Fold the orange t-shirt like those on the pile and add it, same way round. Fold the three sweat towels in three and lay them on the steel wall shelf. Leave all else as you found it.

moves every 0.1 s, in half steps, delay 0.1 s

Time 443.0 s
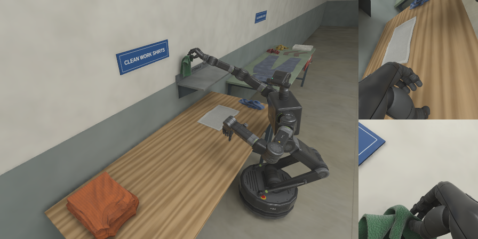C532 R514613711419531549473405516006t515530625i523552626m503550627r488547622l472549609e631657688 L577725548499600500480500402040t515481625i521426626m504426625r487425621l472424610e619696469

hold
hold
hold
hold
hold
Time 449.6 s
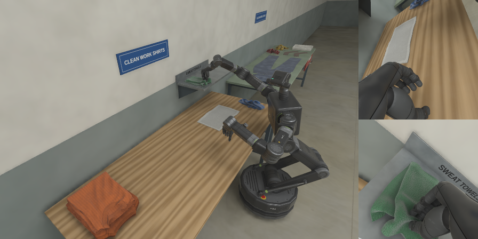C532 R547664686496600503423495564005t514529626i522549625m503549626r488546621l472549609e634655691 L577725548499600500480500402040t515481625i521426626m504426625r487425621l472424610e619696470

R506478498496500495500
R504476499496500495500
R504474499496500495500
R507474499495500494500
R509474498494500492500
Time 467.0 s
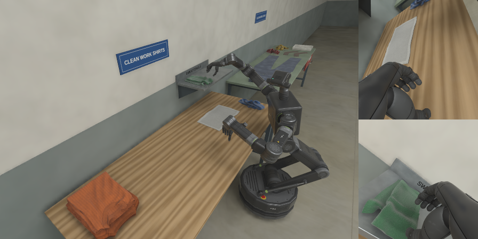C532 R560649685468592522425461553048t515515624i521579625m504579626r488580621l472582610e650654704 L577725550499600500480500402049t515485625i521421626m504421625r487421621l472418610e617696471

R549504484501486502500e531508524 L503498521
R549506484500484503500e535510525 L502498524500502500500
R551508486500484503500 L505498527
R548510488501484502500 L505500530
R545512491501482502500 L504500533500502500500
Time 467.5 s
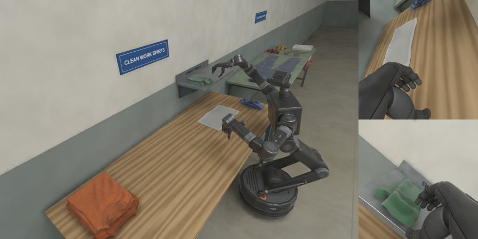C532 R572651680463591519419459543050t515514624i521579625m504579626r488580621l472582610e658657710 L577725556500600500480500402050t515486625i521421626m504421625r487420621l472418610e614696474

R540512495501480502500 L506500535
R537516500501478502500 L507498536500502500500
R534518506503478500500 L507498539
R531522508504478499500 L508500543500502500500
R531528508506476498500 L509502545500504500500
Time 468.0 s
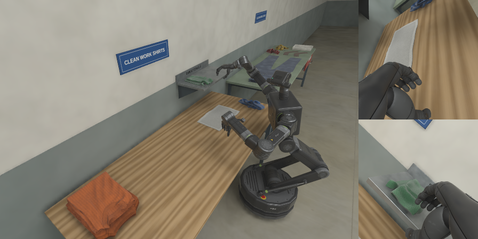C532 R583655679459590513414457526050t515514624i521579625m504579626r488580621l472582610e667665717 L579725565500600500478500402050t515486625i521421626m504421625r487420621l472418610e609697479

R532534510509474498500 L511500546e477496528
R532540512512472498500 L510500549501504502500e476494531
R530546514513472497500 L513500552
R529550512513472497500 L514502554500504500500
R529554512515472495500 L513502555500504500500
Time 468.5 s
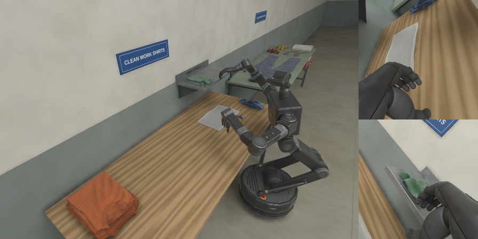C532 R589664681458590511410457504050t515514624i521579625m504580626r488580621l472582610e679675723 L581726577500600500475500403050t515486625i521421626m504421625r487420621l472418610e603697487

R526556512516470494500 L511502556500504500500
R524558513516470494500 L515502558502504499500
R523560512516472494500 L515502558500506500500
R519562510516472494500 L517504559501506502500e476496549
R515562508515472495500 L518504564501506502500e477494554
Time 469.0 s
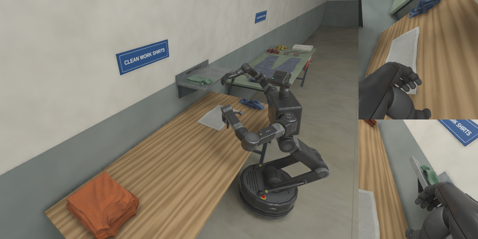C532 R596679685459590513411463475050t515514624i521579625m504580626r488580621l472582610e693685725 L584727592500600500472500404050t515486625i521421626m504421625r487420621l472418610e596697500

R511564507513474494500 L520506567501508502500e478498561
R510562505513476494500 L523508570500510500500e479502568
R505564506512476492500 L524510571502510499500e482504568
R502568506512476492500 L525512576502512499500
R498568507510476494500 L525512576501512502500
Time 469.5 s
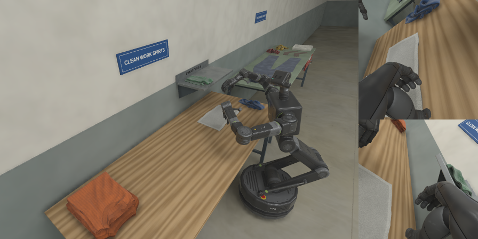C532 R599698688461591515419473448050t515514624i521579625m504580626r488580621l472582610e701690724 L590730612500600500464500407050t515486625i521421626m504421625r487420621l472418610e590697516

R497570508512476492500 L528514579501512502500
R495568510511478491500 L528514576501512502500
R494568508509480492500 L527516574500510500500
R491566508506484492500 L524516571500508500500e503500574
R491564508506486492500 L524516571501508502500e505500574
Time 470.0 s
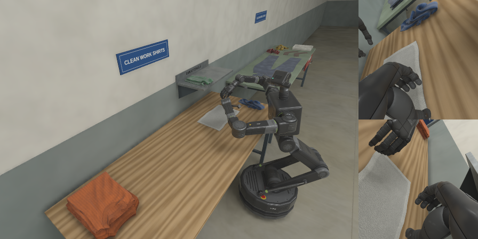C532 R598716691464592516430484431050t515514624i521579625m504580626r488580621l472582610e702691724 L596734632500600500454500411050t515486625i521421626m504421625r487420621l472418610e589699536

R489558509506488492500 L523514567e509502569
R488552508503492492500 L522516563501504502500e512506566
R485546507501494492500 L521516561503504503500e514496562
R484542509498496491500 L519518560504504505500e514486556
R479540510497498490500 L520518557504504505500e514488554
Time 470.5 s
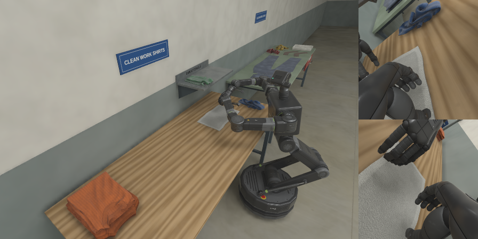C532 R594732694470594515436492424050t515514624i521579625m504580626r488580621l472582610e697691725 L602739650499600500449499414050t515486625i521421626m504421625r487420621l472418610e591699554

R475538511497498487500 L520520554504502505500e516500552
R472534511497498487500e455494499 L517520551504502505500e519508550
R472528511497500487500 L516518547505502506500
R474524509497500487500 L516516544505502506500
R475526508495500488500 L515516540
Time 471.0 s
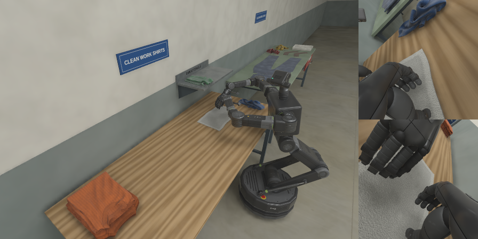C532 R588742697480597512436496423050t515514624i521579625m504580626r488580621l472582610e686690725 L606744665495600503447500415050t515486625i521421626m504421625r487420621l472418610e596698567

R477522509495502488500 L514514538504500505500
R477520509497502490500 L513514534504500505500
R484514506498502491500 L511510525
R493504501 L506504510501500502500
hold
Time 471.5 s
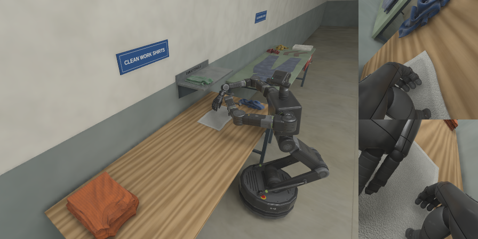C532 R583748699490599508436500423050t515514624i521579625m504580626r488580621l472582610e676691724 L609748674492600505447500415050t515486625i521421626m504421625r487420621l472418610e600701575

hold
hold
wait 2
R500498497 L500498497
R499496496 L500496494
hold
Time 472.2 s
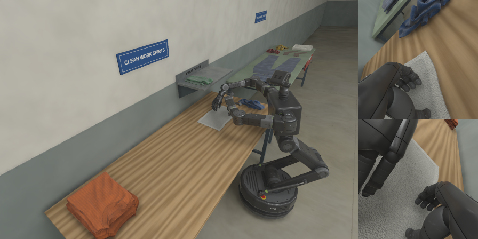C532 R582749700491599508435500424050t515514624i521579625m504580626r488580621l472582610e676691724 L610749675491599506447500415050t515486625i521421626m504421625r487420621l472418610e600701575

hold
hold
R502502499 L502502499
R502506499499500498500 L502508499499500498500
R502512499496500495500 L502512499
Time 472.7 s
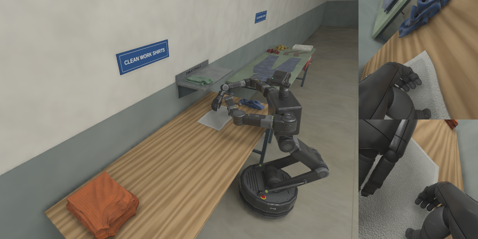C532 R582749699491599508435500424050t515514624i521579625m504580626r488580621l472582610e675691724 L609749675491599506447500415050t515486625i521421626m504421625r487420621l472418610e600701575

R500514497496500495500 L500514500497500497500
R500514497496500495500 L501516502497500497500
R500514500497500497500 L503516500499500496500
R502512499497500497500 L504512499499502496500
R500508497497500497500 L502508499
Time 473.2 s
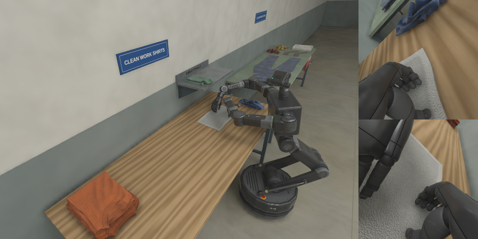C532 R582754700495600504435500424050t515514624i521579625m504580626r488580621l472582610e673692724 L609754675495600504447500415050t515486625i521421626m504421625r487420621l472418610e602704577

R500504497 L502504499499500498500
hold
Li500499500
Rt500501500 Lm501499500
hold
Rt500505500i500495500m500495500r500495500l500497500 Lt500494500i500505500m500505500r500505500l500503500
R500502497 L500502494t500495500m500505500
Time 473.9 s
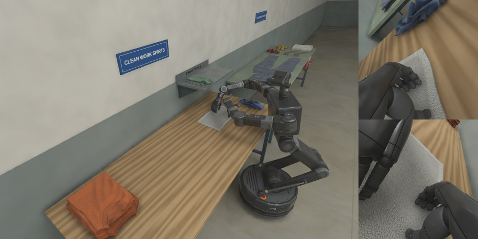C532 R581754699496600503435500424050t515514624i521579625m504579625r488580621l472582610e672692723 L610754675496600503447500415050t515486624i521421625m504421625r487420621l472418610e602705578

R499502496m500495500r500495500l500497500 L499502493t500495500r500505500l500503500
R500502494t500505500i500495500m500495500r500495500l500497500 L496504493t500495500i500505500m500505500r500505500l500503500
R500502494i500495500m500495500r500495500l500497500 Li500505500m500505500r500505500l500503500
R500502494t500505500i500495500m500494500l500497500 L498502494t500495500i500505500r500505500l500503500
R499502496t500505500i500495500m500494500r500496500l500496500 L496502493t500495500i500505500m500505500r500505500l500503500
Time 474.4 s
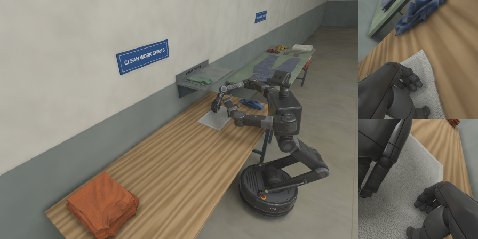C532 R581754699496600503435500424039t515518624i521571625m504571626r488571621l472577610e672692723 L609754675496600503447500415038t515481625i521428625m504428625r487429621l472423610e602705577

R500502494t500505500i500495500m500494500r500496500 L496504493t500495500i500505500m500505500r500505500l500504500
R500502494t500505500i500495500m500494500r500496500l500496500 L499504493t500495500i500505500m500505500r500505500
R500502494t500506500i500495500m500494500r500496500l500496500 L499504493t500495500i500505500m500505500r500505500l501504500
R498504494t500506500i500495500m500494500r500496500l500495500 L499504493t500494500i500506500m500505500r500505500l501505500
Rt500506499i500495500m500494499r500496500l500495500 L498504494t500494500i500506500m500505500r500505500l500505500
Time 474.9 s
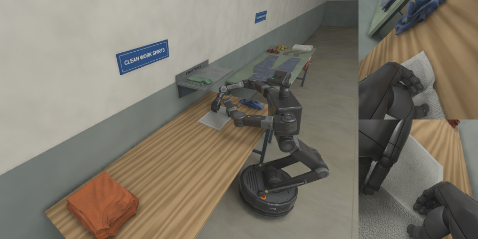C532 R580754698496600503435500424026t515522625i521564625m504563626r488566621l472571610e671692723 L608754673496600503447500415026t515476625i520434626m504435625r487436621l472428610e601705576

R499504496t500507499i500495500m500494499r500496500l500494500 L498504494t500493500i501506500m500505500r500505500l500505500e499496498
R500504494i500495500m500494500r500496500l500494500 L498504494t500493500i501506500m500505500r500505500l500506500
R500502494t500505500i500495500m500495500r500496500l501494500 L498504491t500493500i500506500m500505500r500505500l500506500
R499502496t500504500i500495500m500494500r500496500l501494500 Lt500493500i500507500m500506500r500505500l500506500
R499502496t500504500i500495500m500494499r500496500l500494500 L499504493t500492499i500507499m500506499r500505500l500506500
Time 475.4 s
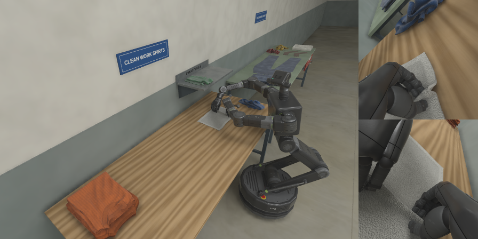C532 R580754697496600503435500424012t516529624i521557625m504555626r488560621l472562610e670692723 L608754673496600503447500415011t515468625i521442626m504442626r487444622l472437610e601704575

R499502496t499505500i500495500m500494499r500496500l500494500 L496504493t501491499i500507499m500506500r500505500l500506500
R499502496t499505500i500495500m500494500r500495500l500494500 Lt501496499i500504499m500506500r500505500l500506499
R499502496t499506500i500494499r500495500l500494499 L497506490m500506499r500505500l500506499
R499504496t499504499i500497499m501499499r500495500l500493499 L497506490m500508498r500504500l500506500
R498504494t500510497i500495498m501497498r500493500 L497506490t502489498i499509498m500503498l500506500
